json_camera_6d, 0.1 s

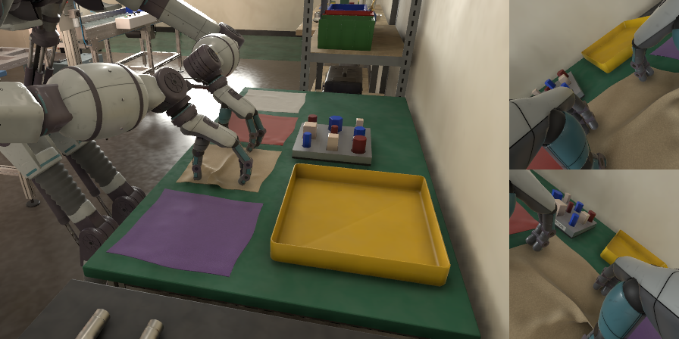R -87 12 1010, 1 88 47, 100 4 -8, 95, tips 22 0 154, 29 116 155, 6 115 154. L -43 -77 1174, 2 89 45, -94 -14 32, 46, tips 21 -25 154, 30 -91 155, 6 -91 154. Base. Camera 1303, 0 -88 -47
{"right": {"position": [-0.087, 0.012, 1.010], "rotation": [0.089, -0.467, 0.880, 0.996, 0.037, -0.081], "gripper": 0.095, "thumb": [0.022, 0.000, 0.154], "index": [0.029, 0.116, 0.155], "middle": [0.006, 0.115, 0.154]}, "left": {"position": [-0.043, -0.077, 1.174], "rotation": [-0.349, 0.428, -0.833, -0.937, -0.143, 0.320], "gripper": 0.046, "thumb": [0.021, -0.025, 0.154], "index": [0.030, -0.091, 0.155], "middle": [0.006, -0.091, 0.154]}, "base": [0.000, 0.000, 0.000]}

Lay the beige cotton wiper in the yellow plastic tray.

{"right": {"position": [-0.087, 0.015, 1.011], "rotation": [0.088, -0.468, 0.879, 0.996, 0.033, -0.083], "gripper": 0.119, "thumb": [0.023, -0.022, 0.148], "index": [0.029, 0.125, 0.155], "middle": [0.006, 0.135, 0.153]}, "left": {"position": [-0.042, -0.074, 1.176], "rotation": [-0.351, 0.431, -0.831, -0.936, -0.136, 0.325], "gripper": 0.047, "thumb": [0.019, -0.024, 0.154], "index": [0.030, -0.092, 0.155], "middle": [0.005, -0.092, 0.154]}, "base": [0.000, 0.000, 0.000]}
